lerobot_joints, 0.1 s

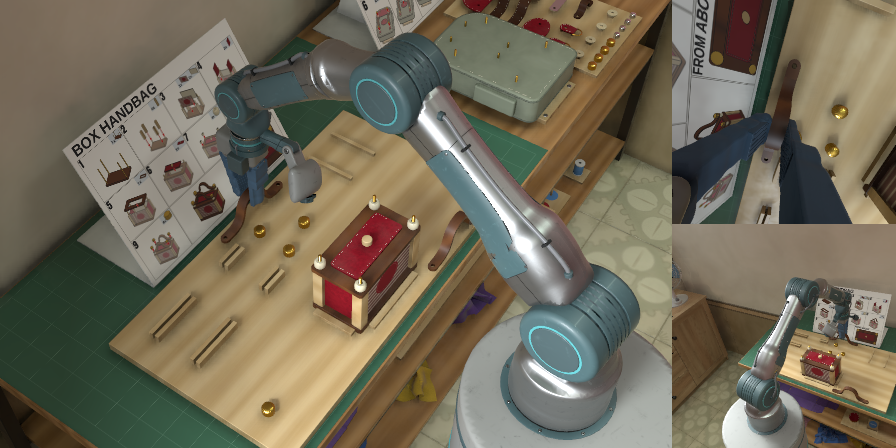R joints -3 49 81 0 50 -97, 680 33 81, 0 0 -100, -98 -17 0, 17. Torso joints 176. Camera -260 774 1404, 45 -46 -76, -71 -70 0
{"j1.pos": -2.9, "j2.pos": 48.6, "j3.pos": 80.7, "j4.pos": -0.1, "j5.pos": 50.3, "j6.pos": -97.0, "grip.pos": 19, "t1.pos": 175.7}

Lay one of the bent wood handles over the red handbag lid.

{"j1.pos": -2.8, "j2.pos": 43.4, "j3.pos": 84.5, "j4.pos": -0.1, "j5.pos": 51.7, "j6.pos": -97.1, "grip.pos": 0, "t1.pos": 175.8}
